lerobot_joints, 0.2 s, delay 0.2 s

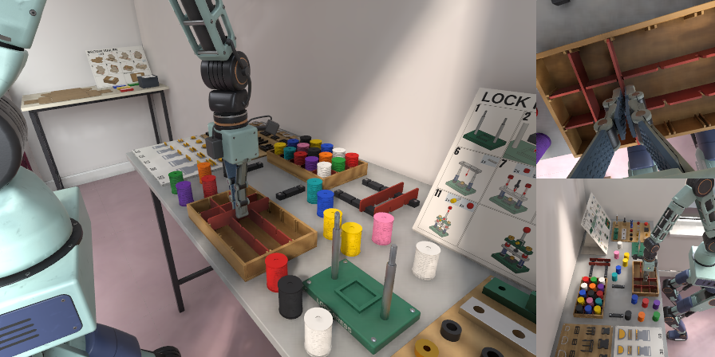R joints -3 25 19 128 -17 28 29, 377 128 826, 0 0 -100, 11 -99 0, 2. Torso joints 312. Base. Camera 168 -449 1184, 39 81 -43, 89 -46 -5
{"j1.pos": -2.8, "j2.pos": 25.4, "j3.pos": 19.4, "j4.pos": 128.5, "j5.pos": -17.0, "j6.pos": 28.4, "j7.pos": 29.3, "grip.pos": 1, "t1.pos": 312.5, "forward.pos": 0.0, "left.pos": 0.0, "turn_left.pos": 0.0}

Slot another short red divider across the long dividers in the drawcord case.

{"j1.pos": -3.7, "j2.pos": 26.8, "j3.pos": 18.4, "j4.pos": 128.6, "j5.pos": -17.9, "j6.pos": 26.8, "j7.pos": 30.1, "grip.pos": 0, "t1.pos": 312.5, "forward.pos": -0.1, "left.pos": 0.1, "turn_left.pos": 0.0}
